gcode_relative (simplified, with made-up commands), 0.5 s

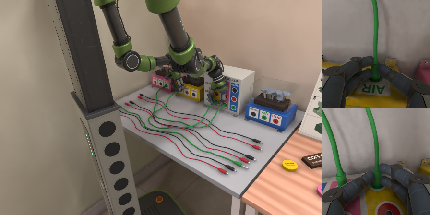R 540 41 51, 1 25 -97, -32 92 24, 5, tips 0 -10 144, 12 12 146, -12 12 146. L 472 318 52, 7 -9 -99, -14 98 -10, 5, tips 0 10 143, 12 -12 146, -12 -12 147. Base. Camera -267 -834 701, 41 77 -49, 85 -51 -10

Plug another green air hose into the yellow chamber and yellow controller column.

T1 G91 G1 X-10.1 Y-2.4 Z-0.6 A0.0 B0.0 C0.0 S0.0
T2 G91 G1 X-10.1 Y-3.3 Z-1.6 A-0.2 B0.7 C-0.1 S0.0
M100 (base) 0.6 0.1 0.0
